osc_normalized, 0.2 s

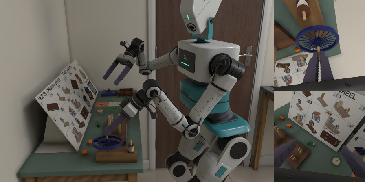R 514 -174 994, 66 24 -71, 34 -94 0, 128. L 578 227 885, 67 -20 -71, 38 92 10, 6. Base. Camera 646 1153 1354, -20 -93 -31, -98 21 -2

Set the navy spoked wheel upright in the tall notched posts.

[0.000, 0.000, 0.000, 0.000, 0.000, 0.000, -1.00, -0.052, -0.069, 0.100, 0.270, -0.062, -0.284, 1.00, 0.000, 0.000, 0.000]
